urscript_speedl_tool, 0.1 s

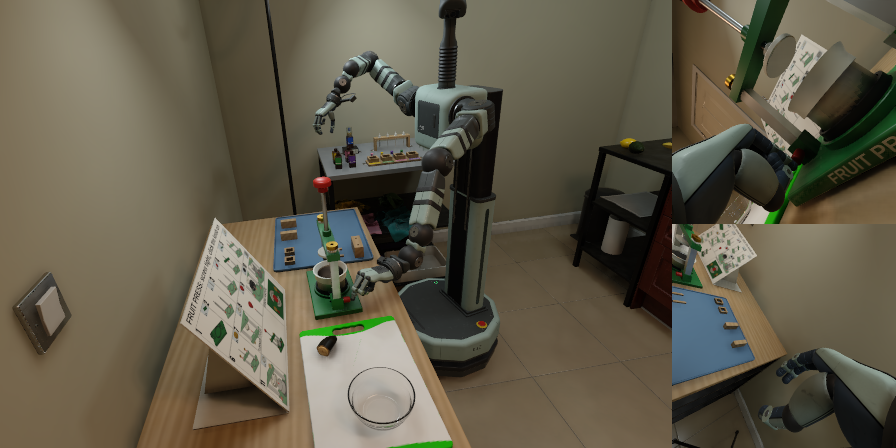R -70 375 1605, -2 99 -11, -86 -7 -50, 40, tips 12 13 104, 20 66 105, 6 66 105, -8 34 55. L 2 651 846, -59 70 -39, 58 71 40, 0, tips 17 -37 67, 15 -40 104, 5 -37 63, -8 -33 56. Base. Camera 1529, -3 45 89, 100 7 0

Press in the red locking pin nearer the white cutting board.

speedl(in_tool([0.000, 0.000, 0.000, 0.00, 0.00, 0.00]), a=5) # right
rq_move(129) # right
set_thumb([0.000, 0.000, 0.000]) # right
set_index([0.000, 0.000, 0.000]) # right
set_middle([0.000, 0.000, 0.000]) # right
set_ring([0.000, 0.000, 0.000]) # right
speedl(in_tool([0.009, -0.015, 0.019, 0.00, 0.00, 0.00]), a=5) # left
rq_move(255) # left
set_thumb([0.000, 0.000, 0.000]) # left
set_index([0.000, 0.000, 0.000]) # left
set_middle([0.000, 0.000, 0.000]) # left
set_ring([0.000, 0.000, 0.000]) # left
set_base([0.000, 0.000, 0.00])
